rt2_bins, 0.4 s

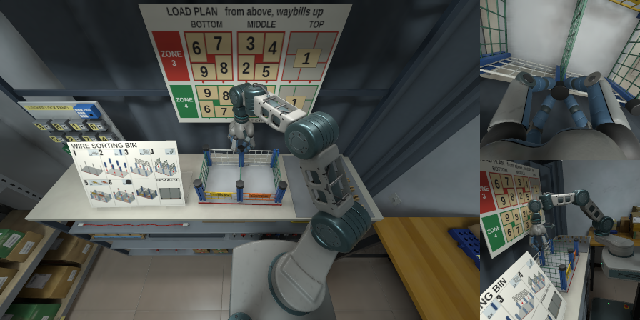R 559 172 1011, 0 1 -100, 51 86 1, 30, tips 0 -24 157, 24 0 157, 0 24 157, -24 0 157. Base. Camera 18 165 1552, 65 1 -76, 2 -100 0

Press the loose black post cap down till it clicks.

0 128 128 128 128 128 128 195 128 124 129 133 128 129 128 133 129 122 128 129 128 128 128
